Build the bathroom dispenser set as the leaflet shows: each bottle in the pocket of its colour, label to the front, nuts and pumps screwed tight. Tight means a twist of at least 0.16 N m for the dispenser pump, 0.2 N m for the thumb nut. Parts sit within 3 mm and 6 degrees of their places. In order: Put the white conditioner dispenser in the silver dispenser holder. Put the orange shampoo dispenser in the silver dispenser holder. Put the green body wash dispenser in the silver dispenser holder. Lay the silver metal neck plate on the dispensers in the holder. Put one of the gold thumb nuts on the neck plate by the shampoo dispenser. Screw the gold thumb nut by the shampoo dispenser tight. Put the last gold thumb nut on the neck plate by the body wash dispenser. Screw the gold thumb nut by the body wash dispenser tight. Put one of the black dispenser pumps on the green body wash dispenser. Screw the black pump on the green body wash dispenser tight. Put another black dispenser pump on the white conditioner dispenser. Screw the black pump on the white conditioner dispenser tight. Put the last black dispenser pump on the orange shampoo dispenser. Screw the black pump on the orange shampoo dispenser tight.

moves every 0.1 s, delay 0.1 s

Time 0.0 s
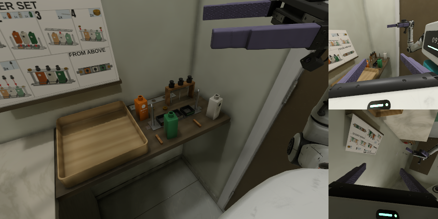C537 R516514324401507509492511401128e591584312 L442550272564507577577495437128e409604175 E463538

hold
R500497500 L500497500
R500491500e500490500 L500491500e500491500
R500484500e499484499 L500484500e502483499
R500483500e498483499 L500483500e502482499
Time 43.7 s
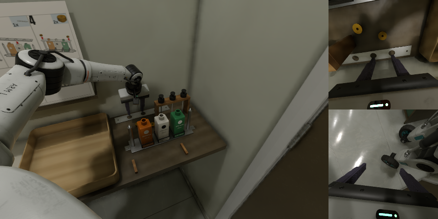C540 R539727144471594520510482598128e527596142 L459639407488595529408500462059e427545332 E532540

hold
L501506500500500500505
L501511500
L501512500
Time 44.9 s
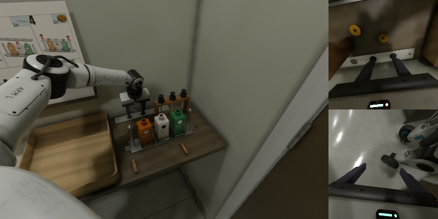C540 R539727144471594520510482598128e527596142 L460644407488595529408500462064e429548332 E532540

hold
hold
hold
hold
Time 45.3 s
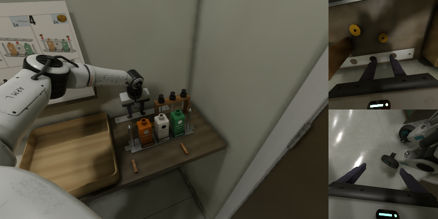C540 R539727144471594520510482598128e527596142 L460644407488595529408500462048e429548332 E532540

hold
hold
L500500495500497500500
L499499486500491500500
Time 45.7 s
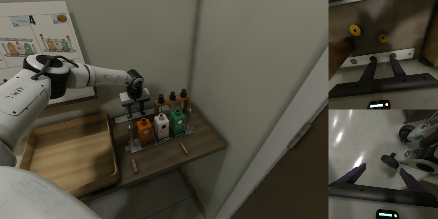C540 R539727144471594520510482598128e527596142 L460644406488595529408500460048e429547332 E532540

L499499480500487500500
L500500479500486500500
L500500480499486500500
L501500480499487500500e498493499
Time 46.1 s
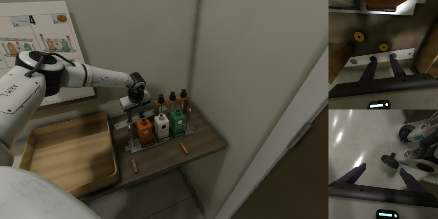C540 R539727144471594520510482598128e527596142 L460644397482595525419500442048e427545331 E532540

L500500484500490500500e499494500
hold
L500500498
hold
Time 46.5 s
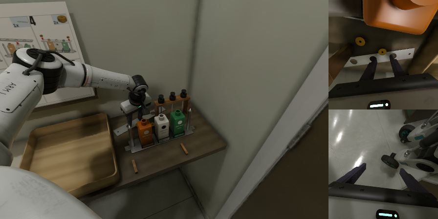C540 R539727144471594520510482598128e528597142 L460645393480595524424500435048e426544331 E532540

hold
hold
L500499500500500500514
hold
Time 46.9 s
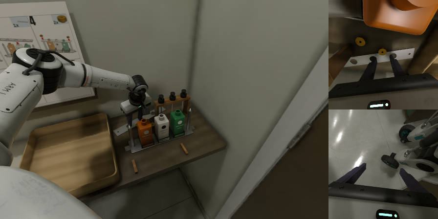C540 R539727144471594520510482598128e528597142 L460645393480595524424500435048e426544331 E532540

hold
hold
hold
hold
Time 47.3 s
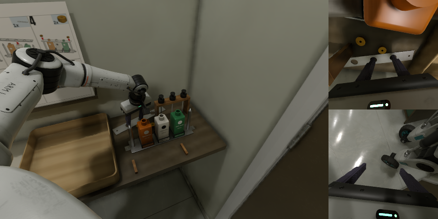C540 R539727144471594520510482598128e528597142 L460644393480595524424500435062e426544331 E532540

L501496500499496500500
L501489500498490499500
L502483500497480497500
L503483500496469495500
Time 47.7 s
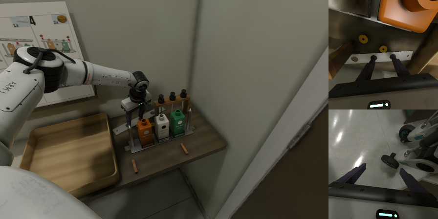C540 R539727144471594520510482598128e528597142 L460640393479596518436500423062e428543332 E532540

L504485501496462493500
L506487502497459492500
L508491504498459492500
L510496506500458492500
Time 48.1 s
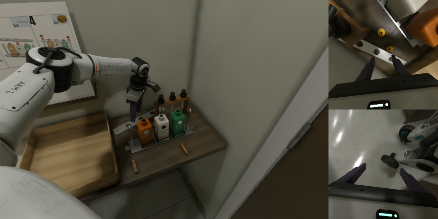C540 R539727144471594520510482598128e528597142 L463634394485599501492500400062e435544333 E532540

L511503507501458492500
L510510507502459492500
L508514507503463493500
L506514505503471495500
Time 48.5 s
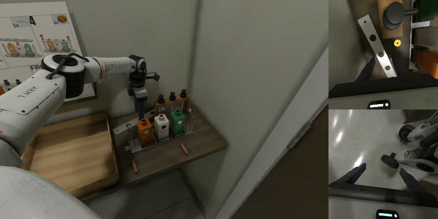C540 R539727144471594520510482598128e528597142 L467638397497600498552499415062e439549333 E532540

L503511503503482497500
L501505502502492499500
hold
hold
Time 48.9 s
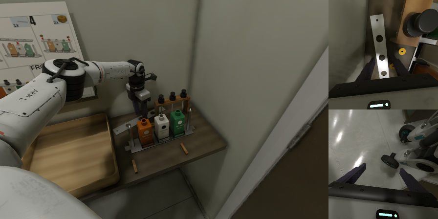C540 R539727144471594520510482598128e528597142 L468641398500600500566500425062e438550333 E532540

hold
hold
hold
hold
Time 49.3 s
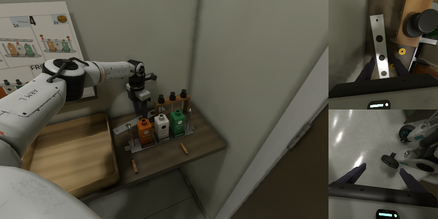C540 R539727144471594520510482598128e528597142 L468641398500600500566500425062e438550333 E532540

L503494497500497499503
L506487493501493498500
L508479489504487497500e473477499
L510473485505480496500
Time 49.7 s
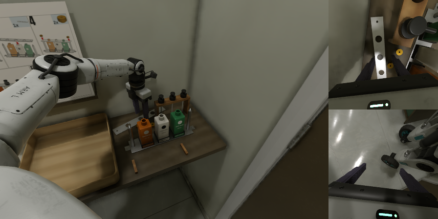C540 R539727144471594520510482598128e528597142 L470635395502600503574501432065e431545332 E532540

L509470484507474495500
L505469487508471495500
L500469488508470495500
L495470490509468496500
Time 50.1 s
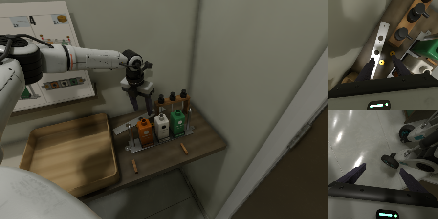C540 R539727144471594520510482598128e528596142 L473621389505598518595501469065e416535328 E532540

L488471493510466498500
L482470495511465499500
L474471496511464501500e488488492
L470472496511465503500e493488494
